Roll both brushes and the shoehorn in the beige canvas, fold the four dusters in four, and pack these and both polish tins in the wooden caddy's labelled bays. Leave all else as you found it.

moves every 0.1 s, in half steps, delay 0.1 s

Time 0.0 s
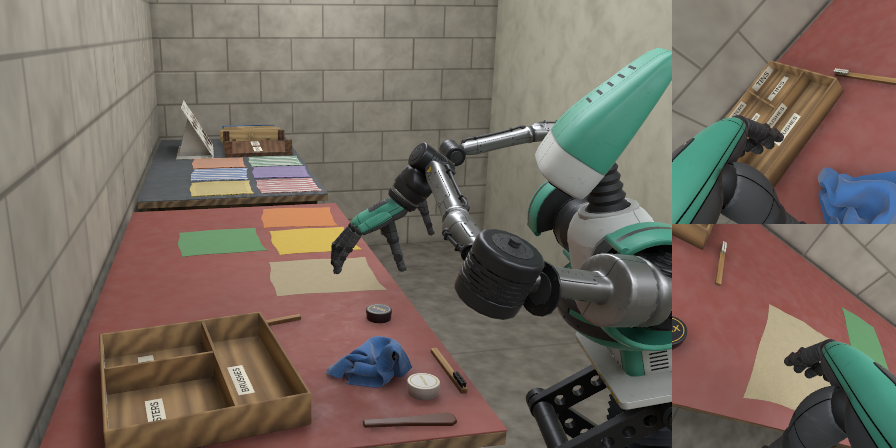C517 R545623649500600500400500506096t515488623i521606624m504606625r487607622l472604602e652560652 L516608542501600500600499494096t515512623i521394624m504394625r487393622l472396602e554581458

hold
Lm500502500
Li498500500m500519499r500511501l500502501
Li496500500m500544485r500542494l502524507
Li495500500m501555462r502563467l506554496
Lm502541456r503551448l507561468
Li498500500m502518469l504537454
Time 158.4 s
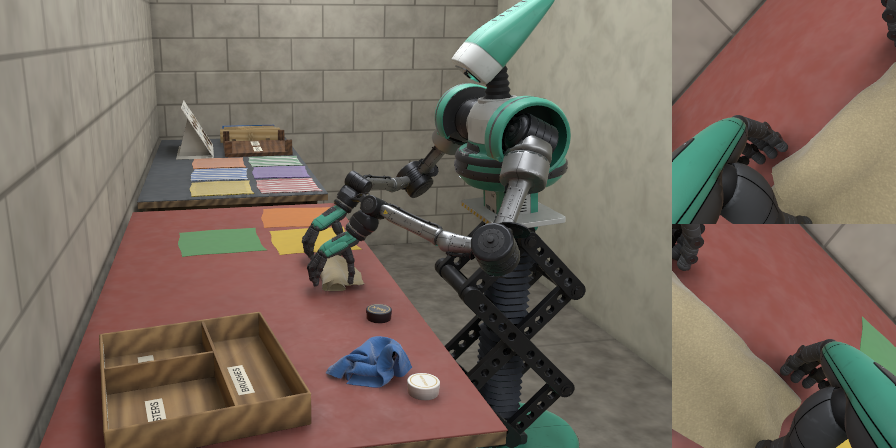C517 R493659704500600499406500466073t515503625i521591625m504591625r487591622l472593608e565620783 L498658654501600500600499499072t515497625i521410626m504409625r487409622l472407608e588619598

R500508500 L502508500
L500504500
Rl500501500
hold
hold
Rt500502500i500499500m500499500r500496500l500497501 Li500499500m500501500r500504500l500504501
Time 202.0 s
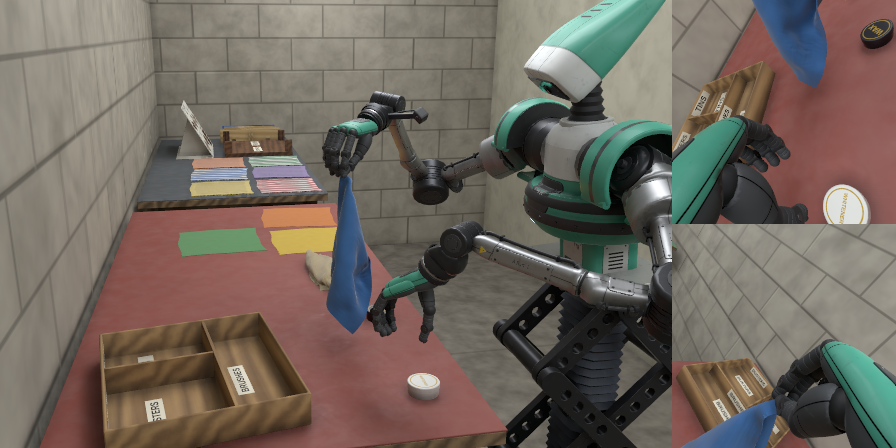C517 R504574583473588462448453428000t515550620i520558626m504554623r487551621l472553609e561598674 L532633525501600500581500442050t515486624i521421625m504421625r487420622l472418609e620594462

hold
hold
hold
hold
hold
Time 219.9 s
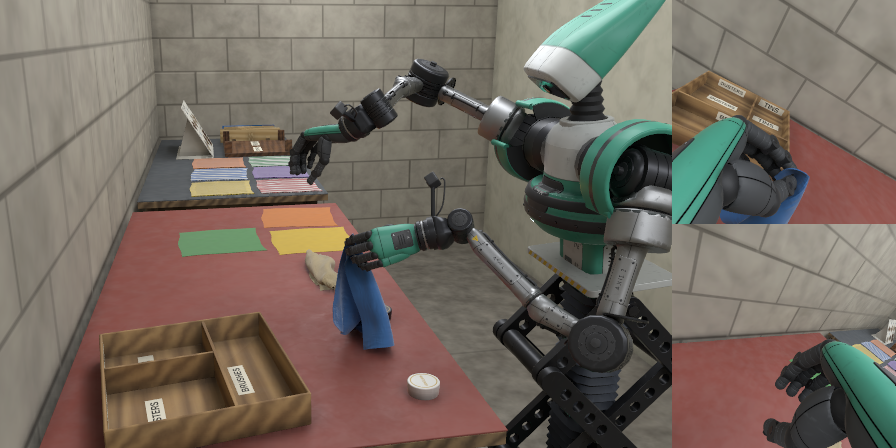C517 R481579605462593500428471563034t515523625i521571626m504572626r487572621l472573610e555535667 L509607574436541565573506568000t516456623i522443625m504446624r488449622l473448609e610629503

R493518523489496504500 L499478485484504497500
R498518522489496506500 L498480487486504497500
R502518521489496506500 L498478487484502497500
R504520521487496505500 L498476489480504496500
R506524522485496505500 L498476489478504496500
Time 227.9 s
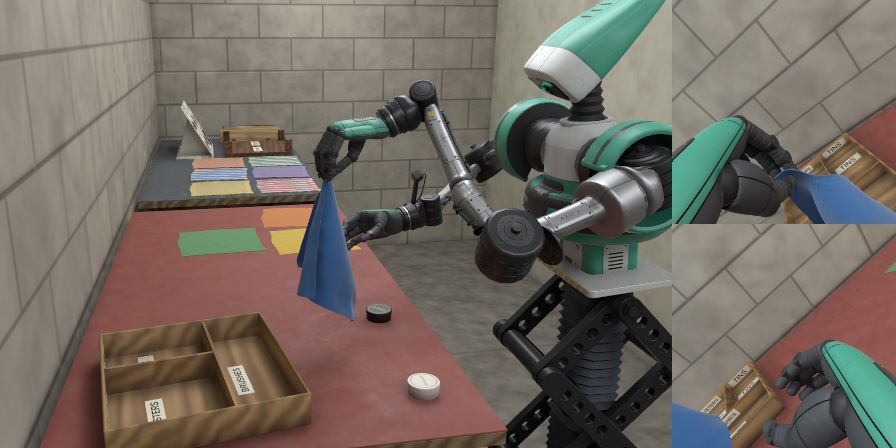C517 R510616610450524417414500551035t515522625i521571626m504572626r487573621l472574609e602590704 L496568556459591493590542515000t516456623i522443625m504446624r488449622l473448609e568585500

hold
hold
hold
hold
hold
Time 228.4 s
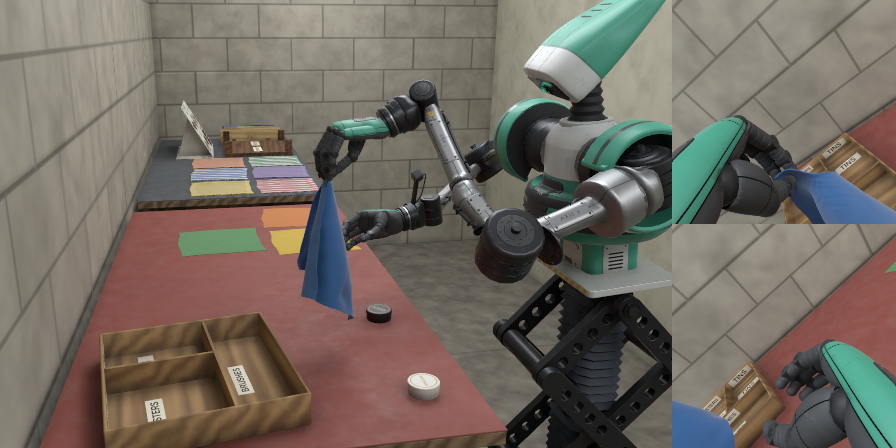C517 R510616610450524417414500551035t515522625i521571626m504572626r487573621l472574609e602590704 L496568556459591493590542515000t516456623i522443625m504446624r488449622l473448609e568585500

hold
R500500500500498500500 L502498500500504500500
R500500500498496500500 L502498500500506500500
R500500498498494502500e510506500 L504498501500510500500
R500500498498492502500e515514497 L506498501500514502500
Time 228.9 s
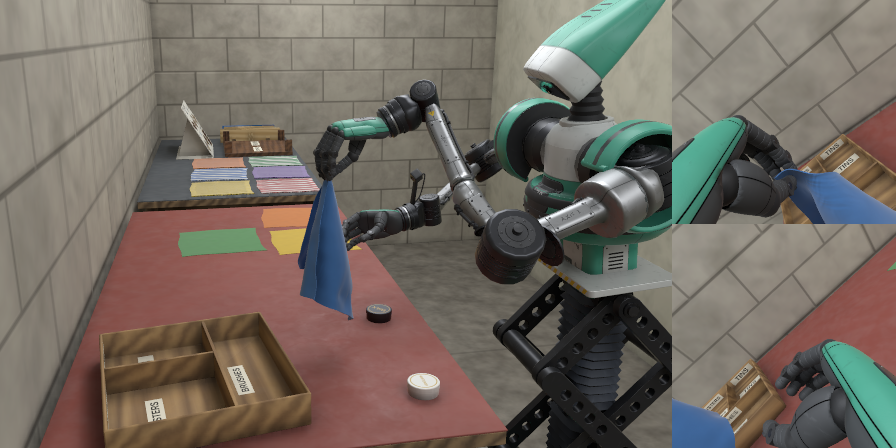C517 R510616609453523415413500549035t515522625i521571626m504572626r487573621l472574609e603590704 L497568556459591495590542511000t516456623i522443625m504446624r488449622l473448609e569586499

R500500498496490501500 L508498500500516502500
R500500500496490501500 L508498500500518500500
R498500500496488501500 L508496502500522500500e513502478
R498500500496486501500 L510496502500524500500
R500500500496486501500 L510496500500526500500
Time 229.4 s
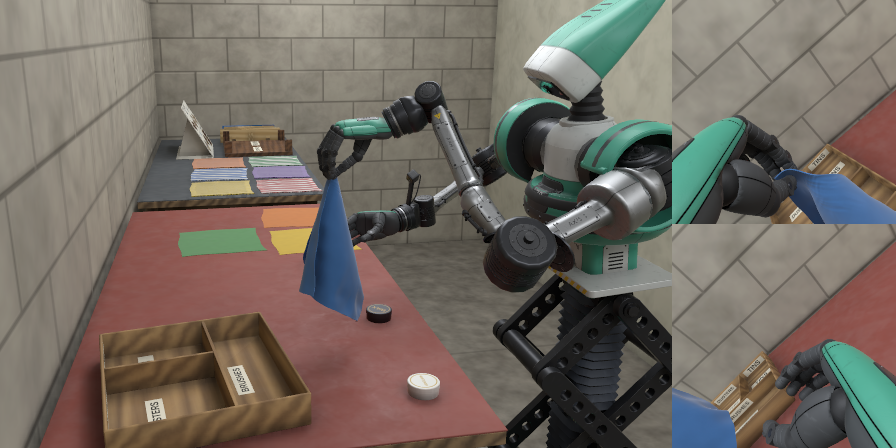C517 R510616609462519410408501539035t515522625i521571626m504572626r487573621l472574609e607593704 L499567557458591502590542494000t515456622i522443625m504446624r488449622l473448609e572587494

R500500500493486503500 L510498500500526500500
R498500498493486503500 L510498500500524500500
R498502498496486501500 L510498502500524500500
R498500500496486501500 L508496502500526498500
R498500500496486501500 L508496502500526498500
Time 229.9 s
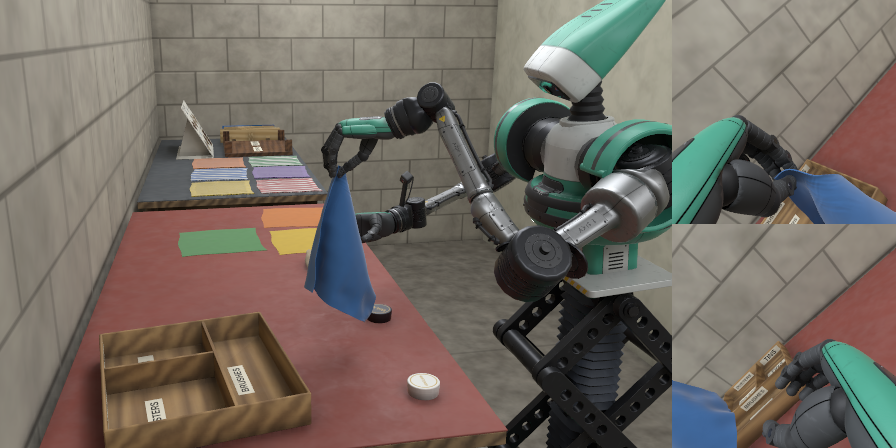C517 R511616608474514404403501526035t515522625i521571626m504572626r487573621l472574609e610598701 L502566558460591512587542473000t515456622i522443625m504446624r488449622l473448609e575589490

R498502498496486501500 L508496500500526500500
R499500496493486503500 L510498500500526500500
R499500496493486503500 L510498502500524500500
R501500496496486501500e493508494 L508498502500524500500t503481491
R501500496496486501500 L508496502502526500500
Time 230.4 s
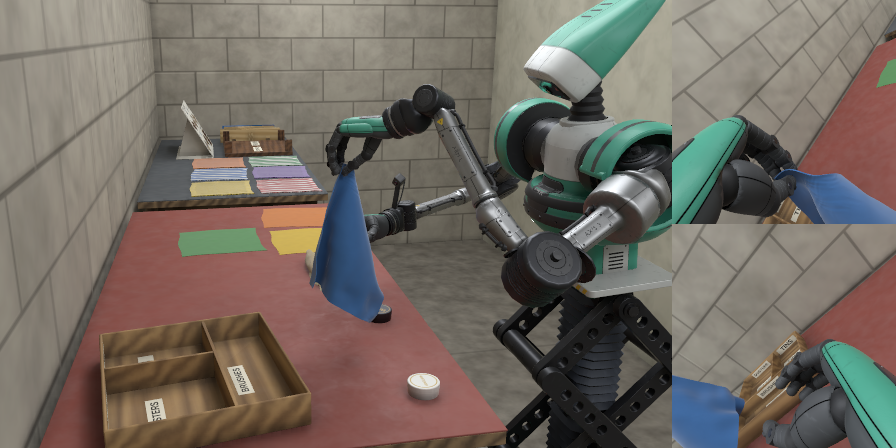C517 R511616607487509401401501513035t515522625i521571626m504572626r487573621l472574609e610603699 L504566558464591521577542453000t515456622i522443625m504446624r488449622l473448609e578591487

R499500494494486501500e487504495 L510496500502526500500
R500502492494486501500 L510498502500524500500
R500502492496486501500 L508498502500524500500
R500502492496486501500e478498500 L508498502500526500500
R498500491496486499500 L508496502500526500500
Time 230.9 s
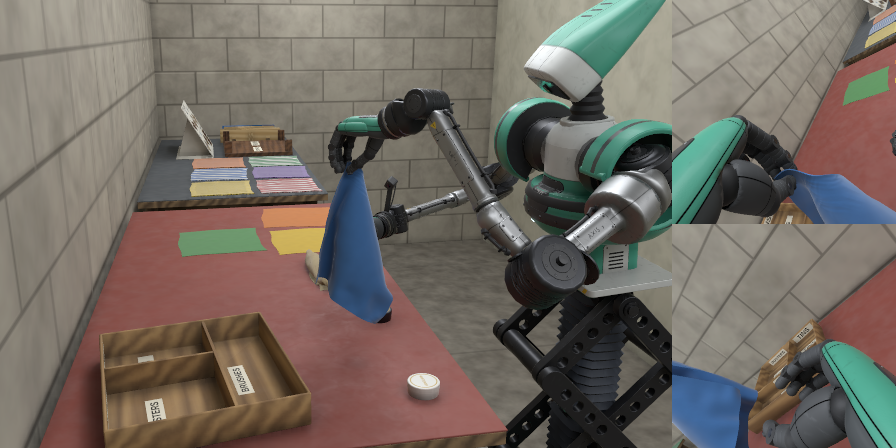C517 R511616605501503400400500499035t515522625i521571626m504572626r487573621l472574609e605604697 L507565559470590530564543436000t515456622i522443625m504446624r488449622l473448609e579591487

R500502490496486499500 L508496502500526498500
R500500490496486499500 L510496502500526498500
R500502488496486499500e474494497 L510498502500524500500
R500500488496486499500 L508496502500524500500
R501500486496486499500 L508498502500526500500
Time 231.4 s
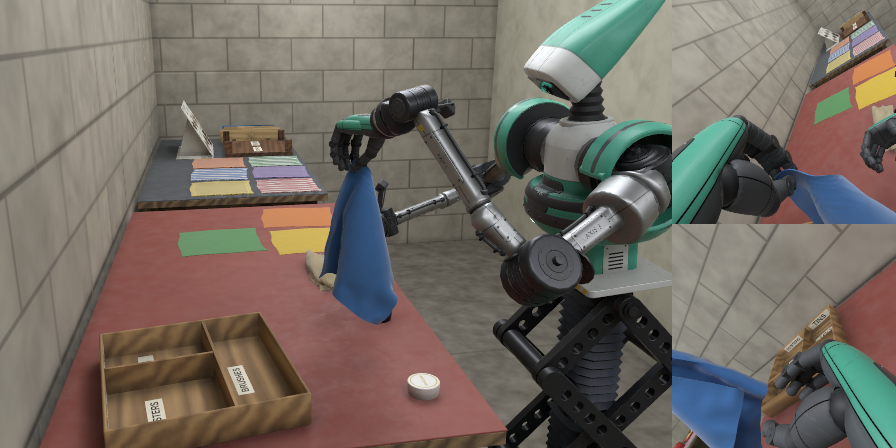C517 R512616602514499401401500486035t515522625i521571626m504572626r487573621l472574609e599603696 L509564560478591536547542423000t515456622i522443625m504446624r488449622l473448609e577591488

R501502486496484497500 L508498502500526500500
R501502486496484499500e473496494 L508496502500524500500
R501502486496486499500e473496494 L507496504500524500500
R501502484496486499500e475500491 L507498504500526500500
R501500484496486499500e476502487 L508498502498526500500
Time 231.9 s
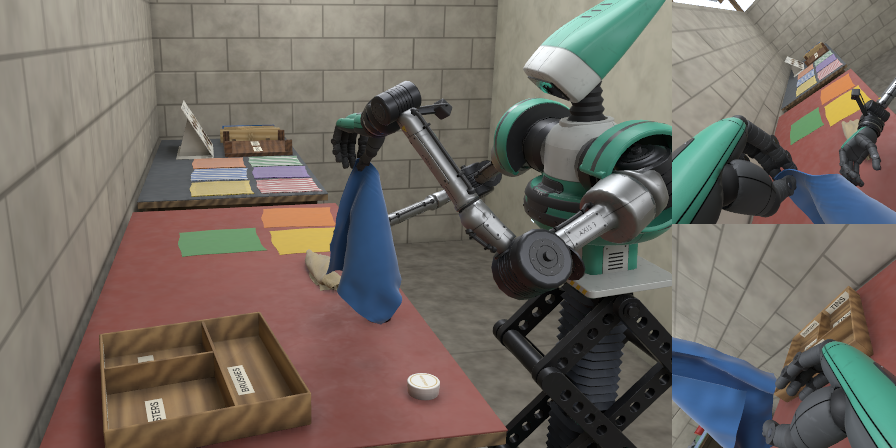C517 R513617598528495404404501472035t515522625i521571626m504572626r487573621l472574609e592604694 L512564561487590541527543413000t515456622i522443625m504446624r488449622l473448609e574589492

R501500486496486499500 L510496502498524500500
R501502486496486499500 L509496504500524500500
R501502486496486499500 L508498502500522498500
R500500488498488500500 L506498501500520500500
R500500490498492500500 L506498501500518500500
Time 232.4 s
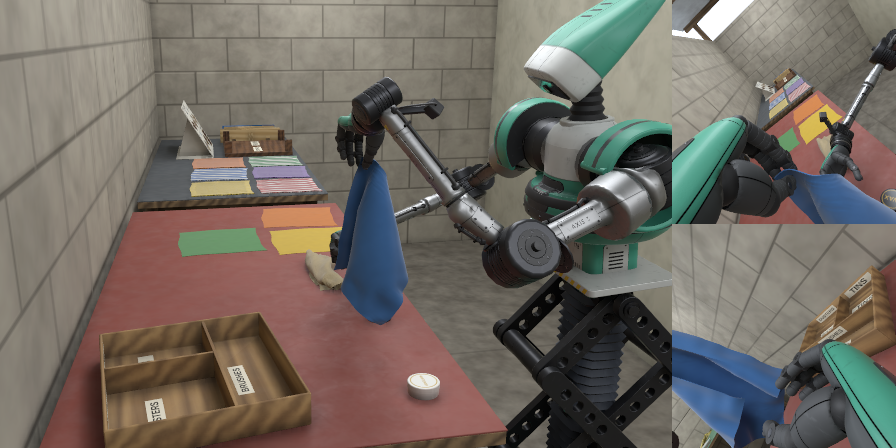C517 R513617594540491409409500459035t515522625i521571626m504572626r487573621l472574609e586605690 L514563561496591542507542410000t515456622i522443625m504446624r488449622l473448609e571586495

R502500490498492500500 L505498503500514500500
R502500492498494500500 L504498503500510500500
R499500496498496500500 L502498500500508500500
R500500498500498500500
hold
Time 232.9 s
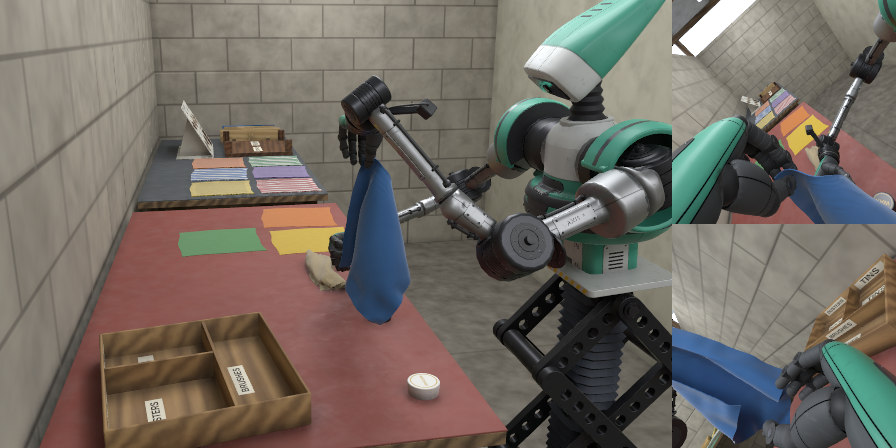C517 R513617593545490411411500455035t515522625i521571626m504572626r487573621l472574609e584606688 L515563561500591542499542409000t515456622i522443625m504446624r488449622l473448609e569585497

hold
hold
R500500500
hold
hold
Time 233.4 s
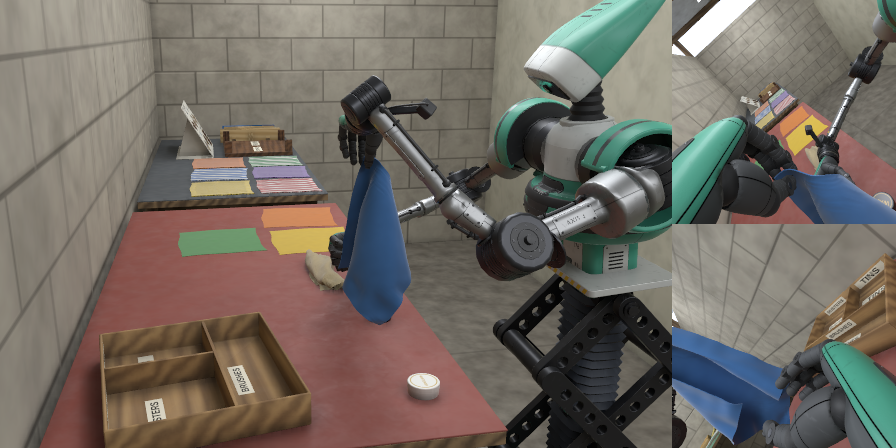C517 R513617593545490411411500455035t515522625i521571626m504572626r487573621l472574609e584606688 L515563561500591542499542409000t515456622i522443625m504446624r488449622l473448609e569585497

hold
hold
hold
hold
hold
